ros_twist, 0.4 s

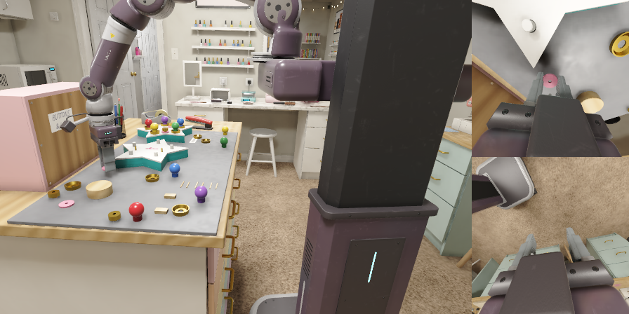R 349 -257 178, 0 0 -100, 98 -22 0, 63. L 130 647 40, 0 0 -100, -82 -57 0, 29. Base. Camera -646 351 348, 93 -10 -35, -10 -100 2

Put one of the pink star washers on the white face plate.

right_twist: {linear: {x: 0.000, y: 0.000, z: 0.000}, angular: {x: 0.00, y: 0.00, z: 0.00}}
right_gripper: {position: 0.063}
left_twist: {linear: {x: 0.084, y: -0.037, z: 0.072}, angular: {x: 0.00, y: -0.01, z: 0.67}}
left_gripper: {position: 0.023}
cmd_vel: {linear: {x: 0.000, y: 0.000}, angular: {z: 0.000}}
